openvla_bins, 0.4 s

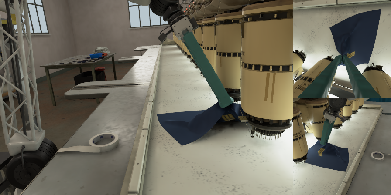R 270 5 732, 50 86 -1, 19 -10 98, 2. Camera 352, -8 -95 -30

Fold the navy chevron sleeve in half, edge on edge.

128 114 172 104 96 116 7
